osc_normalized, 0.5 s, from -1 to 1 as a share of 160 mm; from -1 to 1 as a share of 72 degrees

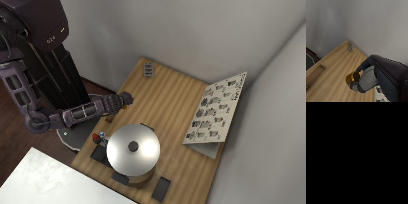R 421 3 228, 0 0 -100, -4 100 0, 15, tips 13 19 104, 12 55 105, 5 38 53, -9 36 47, -18 35 43. Base. Camera 748 -350 1152, -21 42 -88, 85 53 5

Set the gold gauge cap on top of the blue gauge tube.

[0.150, -0.507, 0.472, 0.001, 0.000, 0.147, 1.00, 0.000, 0.000, 0.000, 0.000, 0.000, 0.000, 0.000, 0.000, 0.000, 0.000, 0.000, 0.000, 0.000, 0.000, 0.000, 0.000, 0.000, 0.000]
